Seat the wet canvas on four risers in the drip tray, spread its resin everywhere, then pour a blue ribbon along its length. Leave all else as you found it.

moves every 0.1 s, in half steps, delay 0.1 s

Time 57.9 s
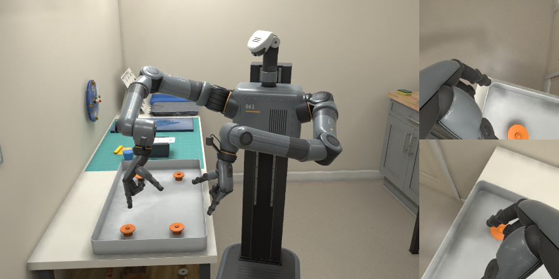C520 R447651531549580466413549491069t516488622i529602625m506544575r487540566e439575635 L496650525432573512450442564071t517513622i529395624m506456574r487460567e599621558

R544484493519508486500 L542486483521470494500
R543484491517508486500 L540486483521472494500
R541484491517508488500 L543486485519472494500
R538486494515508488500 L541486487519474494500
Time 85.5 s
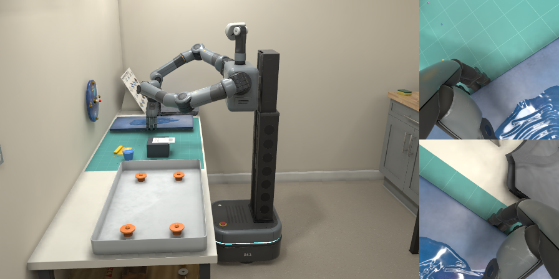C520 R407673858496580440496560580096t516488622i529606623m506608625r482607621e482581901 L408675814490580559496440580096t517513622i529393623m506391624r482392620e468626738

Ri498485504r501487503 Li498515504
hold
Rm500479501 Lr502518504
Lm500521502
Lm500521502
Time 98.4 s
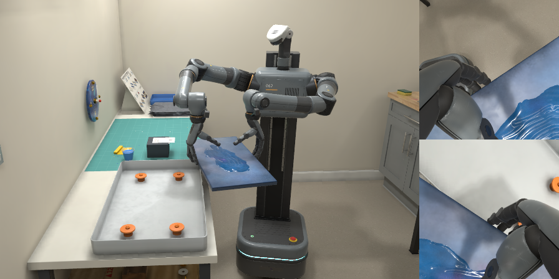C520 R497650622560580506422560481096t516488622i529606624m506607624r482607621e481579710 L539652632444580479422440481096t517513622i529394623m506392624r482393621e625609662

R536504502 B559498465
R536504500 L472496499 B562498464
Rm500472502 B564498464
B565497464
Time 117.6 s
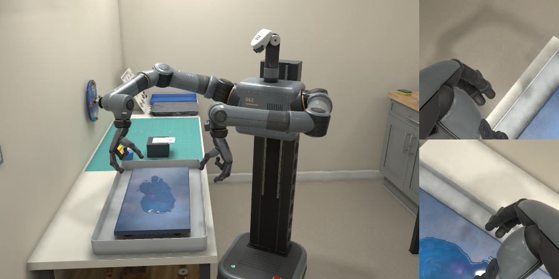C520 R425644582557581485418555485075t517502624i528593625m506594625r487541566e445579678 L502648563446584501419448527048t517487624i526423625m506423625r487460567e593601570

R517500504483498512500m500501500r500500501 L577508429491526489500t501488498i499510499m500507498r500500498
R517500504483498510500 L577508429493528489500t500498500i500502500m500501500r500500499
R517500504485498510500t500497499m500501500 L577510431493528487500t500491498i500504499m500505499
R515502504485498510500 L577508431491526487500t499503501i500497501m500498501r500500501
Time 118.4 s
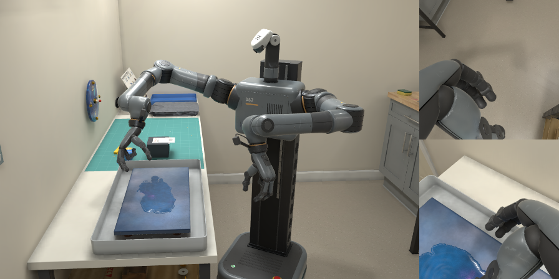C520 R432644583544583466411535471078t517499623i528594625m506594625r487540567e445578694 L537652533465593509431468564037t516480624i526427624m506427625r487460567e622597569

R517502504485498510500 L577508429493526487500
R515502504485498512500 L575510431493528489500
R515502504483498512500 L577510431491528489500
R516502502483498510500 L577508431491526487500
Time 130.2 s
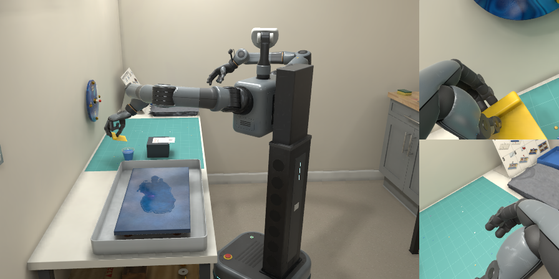C520 R508610803459569440432521570078t517499623i528594625m506594625r487540567e631579795 L382656693479597490592523531015t517467622i525436624m506436624r487458557e453591628

R500444448488472499500 L513502398495474513500
R501452456490476499500 L512502410497478510500
R500462466492482499500 L510502426497482510500
R502474478494488499500 L507500451497486506500
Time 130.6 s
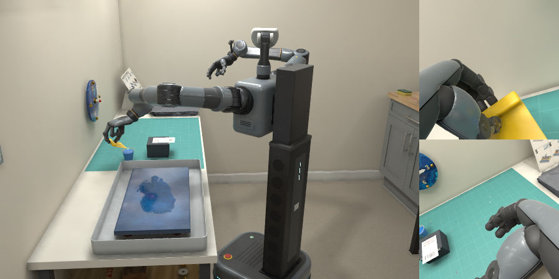C520 R509598792474564428420528553078t517499623i528594625m506594625r487540567e627577797 L385656671472595484583532546015t517467622i525436624m506436624r487458557e460588617

R501486488496492498500 L503500474498492502500
R499494494 L501500488
hold
hold
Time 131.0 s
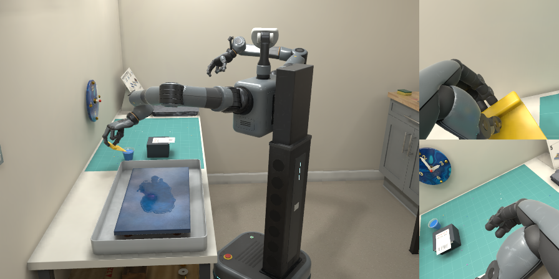C520 R509594788479562424417530547078t517499623i528594625m506594625r487540567e626576798 L386656664470593481578536551015t517467622i525436624m506436624r487458557e462587614

hold
hold
hold
R500502502 L500500502
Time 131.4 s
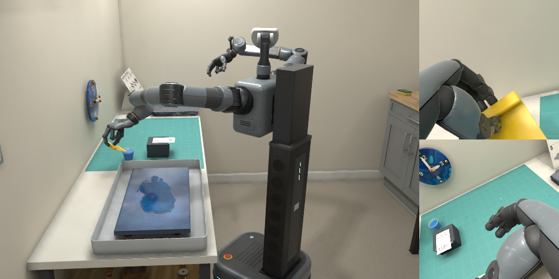C520 R509594788479562424417530547078t517499623i528594625m506594625r487540567e626576798 L386657664470593481578536551015t517467622i525436624m506436624r487458557e462587614

hold
hold
hold
B500500502
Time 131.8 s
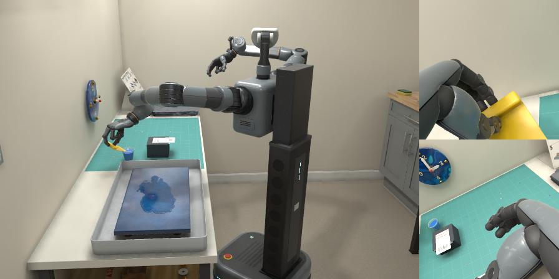C520 R509594788479562424417530547078t517499623i528594625m506594625r487540567e626576798 L386657664470593481578536551015t517467622i525436624m506436624r487458557e462587614

B500500511
B500500523
L500500498 B500500537
R498500496 L500500496 B501500548
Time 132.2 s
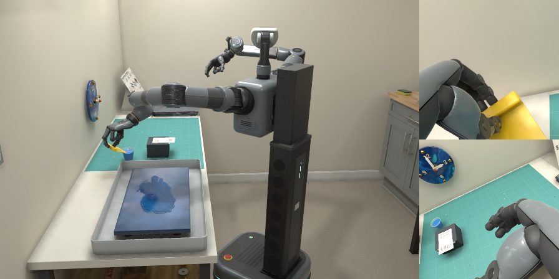C520 R505594786482562423415530543078t517499623i528594625m506594625r487540567e622576799 L387656656471593479576536554015t517467622i525436624m506436624r487458557e464587611

R498500496500498500500 B501500557
L500502496 B501500563
L502500498500498502500 B500500569
B500500574
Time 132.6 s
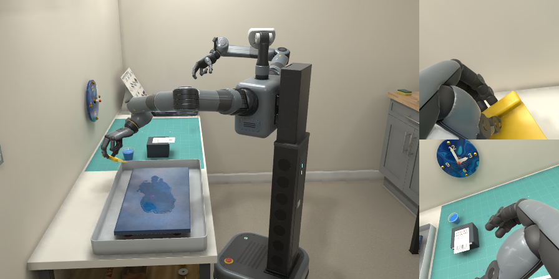C520 R490594775495562421409530529078t517499623i528594625m506594625r487540567e602576806 L393657629475593475567535565015t517467622i525436624m506436624r487458557e477587595

R502498498 L502500500500500500500 B501500578
L500500498 B501500579
R498500498 B501500578
B501500574
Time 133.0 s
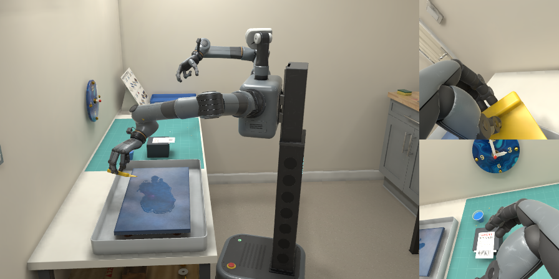C520 R471594754513562422405530508078t517499623i528594625m506594625r487540567e574576810 L410657590481593470550536579015t517467622i525436624m506436624r487458557e499587576

B501500569
B500500562
B500500554
R502500502 L500498502 B501500545
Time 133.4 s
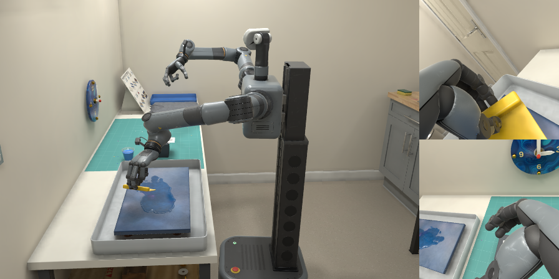C520 R457594729530562427406530486078t517499623i528594625m506594625r487540567e547576808 L436657555488593466531536588015t517467622i525436624m506436624r487458557e524587563

B501500533
R500500504 L496500504t502483494m500508497r500499499 B500500521
B500500509
L498498504
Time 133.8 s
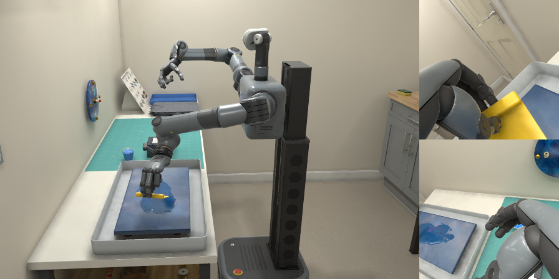C520 R454594719537562431407530477078t517499623i528594625m506594625r487540567e533576805 L448657544491593465523536591015t517467622i525436624m506436624r486457557e537587559

R500500504
hold
hold
hold
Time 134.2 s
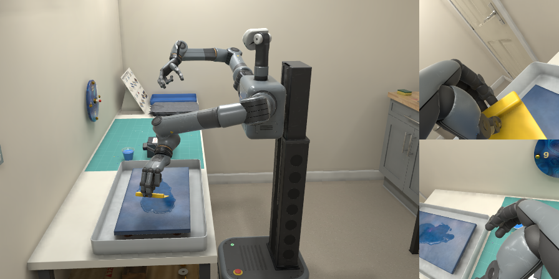C520 R454594719537562430407530477078t517499623i528594625m506594625r487540567e533576805 L447657544491593465522536591015t517467622i525436624m506436624r486457556e537587559

L500512504
L501524510
L501538512500502500500
L502548514
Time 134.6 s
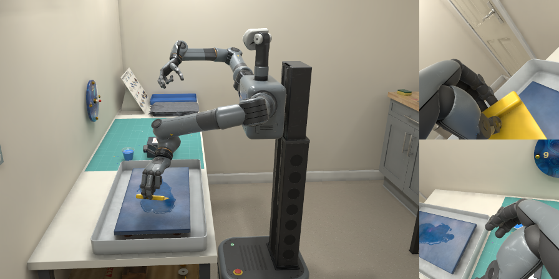C520 R454594719537562430407530478078t517499623i528594625m506594625r487540567e533576805 L447660546491593465523536591015t517467622i525436624m506436624r486457556e535588559

L501544512500502500500
L503532506
L502520502
L502512500
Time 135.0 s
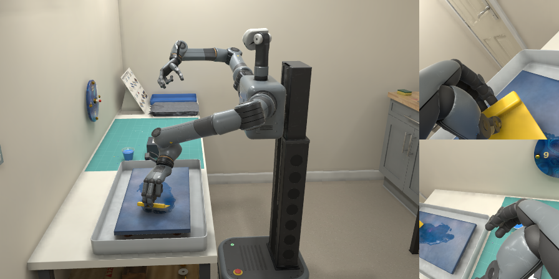C520 R454594719537562430407530478078t517499623i528594625m506594625r487540567e533576805 L448669548491593465524536590015t517467622i525436624m506436624r486457556e533591559

L500506500
hold
hold
hold
L500500502
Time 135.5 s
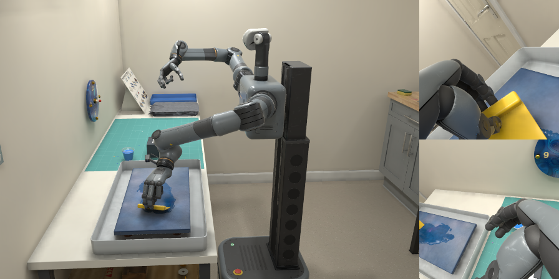C520 R454594719537562430407530477078t517499623i528594625m506594625r487540567e533576805 L448670547491593465524536590015t517467622i525436624m506436624r486457556e532592559

L498504502
L498508502
L500508500
L500506500
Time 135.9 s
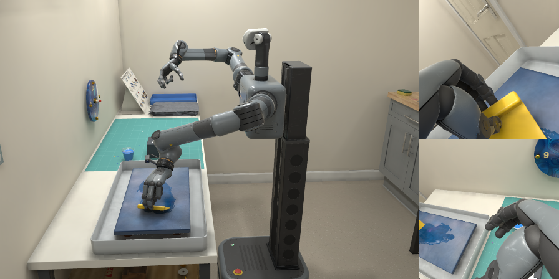C520 R454594719537562430407530477078t517499623i528594625m506594625r487540567e533576805 L448670548491593465524536590015t517467622i525436624m506436624r486457556e531592559

L500506500
hold
hold
L502502482500496500500
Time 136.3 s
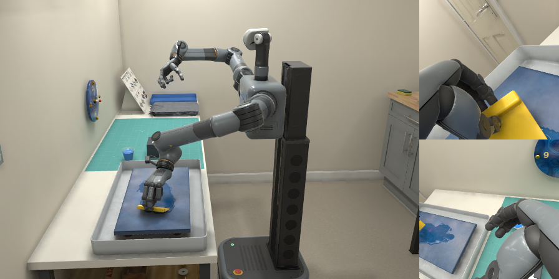C520 R454594719537562430407530477078t517499623i528594625m506594625r487540567e533576805 L448672548490593465524536590015t517466622i525435625m506435624r486457556e531593559

L507502451500490500500
L510502428500482500500
L510504422500480500500
L508502423500478500500
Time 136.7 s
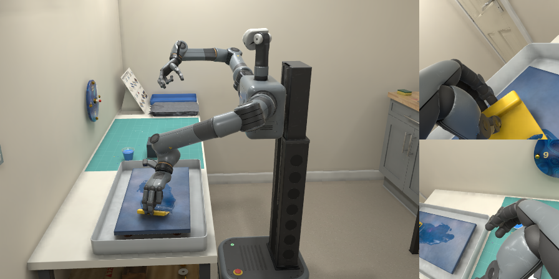C520 R454594719537562430407530477078t517499623i528594625m506594625r487540567e533576805 L449672539493594465517535592015t517466622i525435625m506435624r486457556e532593559

L508502423500476500500
L506502425498474498500
L506502427498472498500
L506504443498478500500
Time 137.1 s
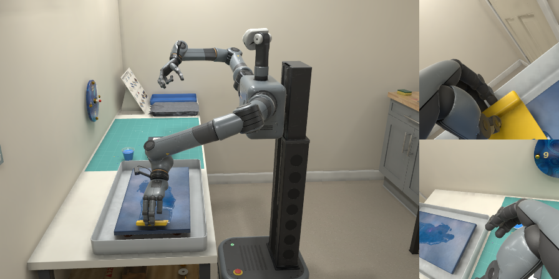C520 R454594719537562430407530477078t517499623i528594625m506594625r487540567e533576805 L451672524498594465503535594015t517466622i525435625m506435624r486457556e531594559

L503502472
L491502507498506500500
L472502539498522500500
L469502564498526500500
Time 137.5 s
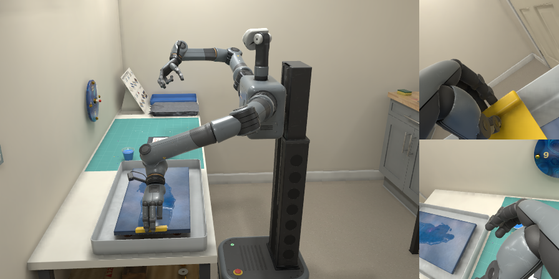C520 R454594719537562430407530477078t517499623i528594625m506594625r487540567e533576805 L451672516502594465493535593015t517466622i525435625m506435625r486457556e528596560

L489502580500518500500t501484495i499511497m500509497
L510500587500510498500
L528500593500502498500
L529502595500506500500
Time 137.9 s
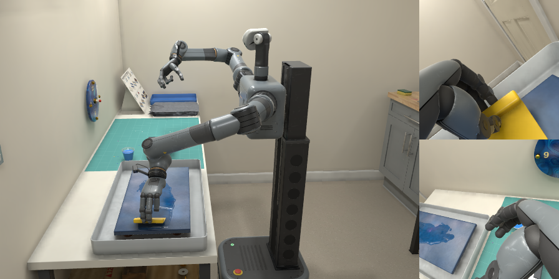C520 R454594719537562430407530477078t517499623i528594625m506594625r487540567e533576805 L448672531498594465505535594015t517466622i525435625m506435625r486457556e529595559

L516502595498520500500
L510500595498528500500
L512500595500530500500
L526502588500528498500
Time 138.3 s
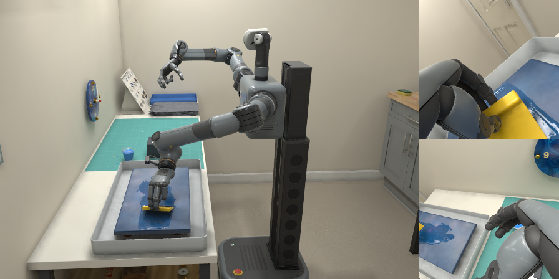C520 R454594719537562430407530477078t517499623i528594625m506594625r487540567e533576805 L452672548494593465513536592015t517466622i525434625m506435625r486457556e531593559

L547502579500524498500
L560502572500522500500
L566500569500522500500
L552502573
